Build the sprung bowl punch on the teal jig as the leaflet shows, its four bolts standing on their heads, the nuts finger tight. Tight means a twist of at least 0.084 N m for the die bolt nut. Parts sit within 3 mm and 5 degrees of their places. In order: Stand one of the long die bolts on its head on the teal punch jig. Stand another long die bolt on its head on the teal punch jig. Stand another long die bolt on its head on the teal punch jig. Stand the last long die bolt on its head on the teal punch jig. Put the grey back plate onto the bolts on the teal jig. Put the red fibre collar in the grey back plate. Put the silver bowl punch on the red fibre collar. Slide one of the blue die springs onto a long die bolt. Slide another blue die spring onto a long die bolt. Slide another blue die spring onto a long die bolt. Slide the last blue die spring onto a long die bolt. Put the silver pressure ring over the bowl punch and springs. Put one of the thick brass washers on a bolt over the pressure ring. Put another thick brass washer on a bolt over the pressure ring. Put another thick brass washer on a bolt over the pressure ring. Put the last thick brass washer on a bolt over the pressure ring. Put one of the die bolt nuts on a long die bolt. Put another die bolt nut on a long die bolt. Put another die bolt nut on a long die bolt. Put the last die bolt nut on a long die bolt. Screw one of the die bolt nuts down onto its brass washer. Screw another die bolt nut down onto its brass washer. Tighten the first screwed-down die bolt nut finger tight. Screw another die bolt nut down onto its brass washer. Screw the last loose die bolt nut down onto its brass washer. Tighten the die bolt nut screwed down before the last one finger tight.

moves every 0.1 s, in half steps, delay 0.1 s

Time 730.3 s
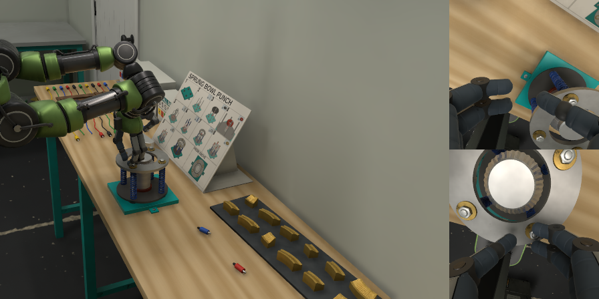C526 R444656545501600500584499445017t500483645i512518647m488515646e393601477 L445653589500600500580500440024t500521629i512480631m488481630e351599566

R508514509500614502500
R512512510500636500500m500501501
R514510508500644500500
R515508506502644500500m500501502
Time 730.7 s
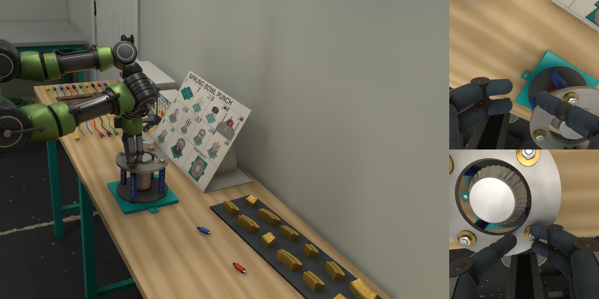C526 R446657546500600498529498404016t500483645i512514645m488516645e387604473 L445653589500600500580500440024t500521629i512480631m488481630e351599566

R517504503502646500500
R516498501504624499500i500500501
R504492501504544499500i500502502
R492490501504454497500
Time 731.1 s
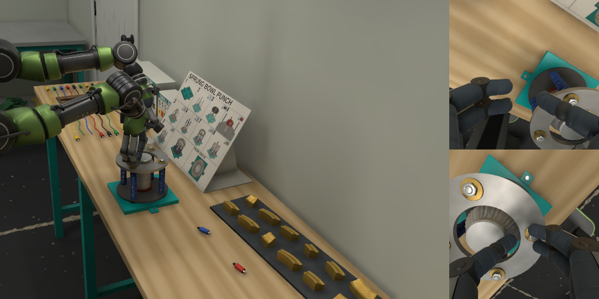C526 R449656546498600498463498407016t500483645i512514646m488518647e382606470 L445653589500600500580500440024t500521629i512480631m488481630e351599566

R482490501504390497500i500502501
R483492497504366497500
R493494483502360500500i500501500
R503496473502368502500m500499499
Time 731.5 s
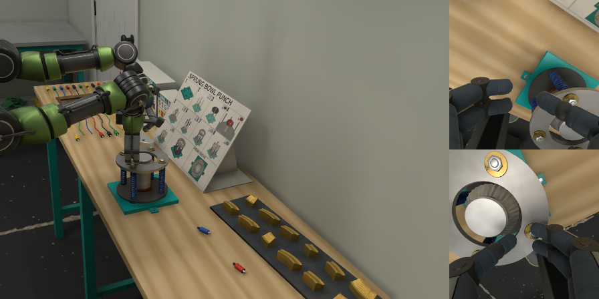C526 R447655546501600499530498405017t500483645i512516647m488517647e387604472 L445653589500600500580500440024t500521629i512480631m488481630e351599566

R508496474502408502500
hold
hold
hold
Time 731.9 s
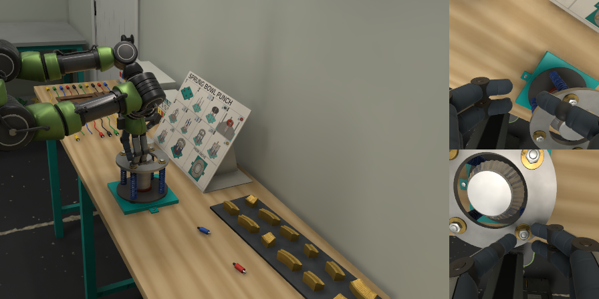C526 R448655543500600500565500424016t500483645i512516647m488516646e392602474 L445653589500600500580500440024t500521629i512480631m488481630e351599566

hold
R498490498
R498480500
R498474500
